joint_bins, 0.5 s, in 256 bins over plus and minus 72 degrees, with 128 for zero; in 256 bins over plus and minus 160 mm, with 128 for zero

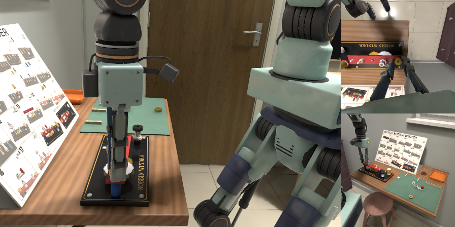R joints -15 42 -10 95 9 44 10, 553 78 874, 0 0 -100, 15 99 0, 24. Torso joints 360. Base. Camera 689 492 1137, -46 -81 -35, -88 47 7

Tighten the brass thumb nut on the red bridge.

120 129 116 128 139 129 157 36 128 128 128 128
